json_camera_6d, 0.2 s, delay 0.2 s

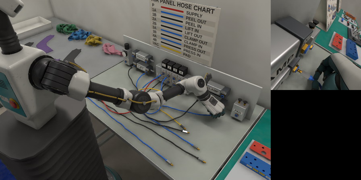R 414 129 1104, 20 66 73, 75 37 -54, 0, tips 17 35 107, 20 49 108, 7 45 62, -10 43 55, -22 42 51. Base. Camera 854, -7 -77 -63
{"arm": {"position": [0.414, 0.129, 1.104], "rotation": [0.629, -0.653, 0.421, 0.751, 0.373, -0.545], "gripper": 0.000, "thumb": [0.017, 0.035, 0.107], "index": [0.020, 0.049, 0.108], "middle": [0.007, 0.045, 0.062], "ring": [-0.010, 0.043, 0.055], "little": [-0.022, 0.042, 0.051]}, "base": [0.000, 0.000, 0.000]}

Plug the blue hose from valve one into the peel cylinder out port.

{"arm": {"position": [0.416, 0.127, 1.105], "rotation": [0.628, -0.654, 0.421, 0.752, 0.372, -0.544], "gripper": 0.000, "thumb": [0.022, 0.060, 0.089], "index": [0.026, 0.027, 0.087], "middle": [0.007, 0.045, 0.062], "ring": [-0.010, 0.043, 0.056], "little": [-0.021, 0.041, 0.051]}, "base": [0.000, 0.000, 0.000]}
